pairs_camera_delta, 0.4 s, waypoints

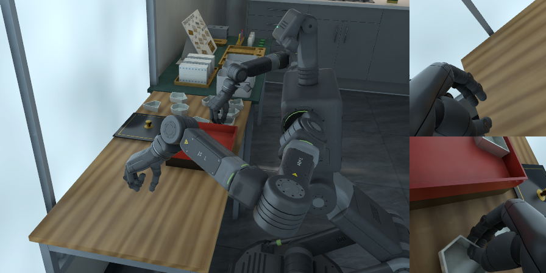R 68 -60 1661, 8 84 54, -86 33 -38, 0, tips 15 40 124, 24 53 125, 6 53 125, -10 40 59, -21 40 54. L -163 134 1047, -3 87 49, 98 12 -17, 23, tips 16 -28 125, 24 -66 125, 6 -66 125, -10 -41 66, -21 -39 59. Base. Camera 797, 2 -87 -49

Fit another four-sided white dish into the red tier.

R: position x=-30 y=-45 z=-73 rotation rx=-0.2 ry=+6.0 rz=+3.4 thumb thumb_x=+1 thumb_y=+14 thumb_z=-5 index index_x=-1 index_y=-7 index_z=-3 middle middle_x=+0 middle_y=-7 middle_z=-3 ring ring_x=+0 ring_y=+1 ring_z=-3 little little_x=+0 little_y=+1 little_z=-2 | L: position x=+0 y=+0 z=+0 grip=-1 thumb thumb_x=+0 thumb_y=+0 thumb_z=+0 index index_x=+0 index_y=+0 index_z=+0 middle middle_x=+0 middle_y=+1 middle_z=+0 ring ring_x=+0 ring_y=+0 ring_z=+0 little little_x=-1 little_y=+0 little_z=-1 | base forward=+0 left=+0 turn_left=+0.0
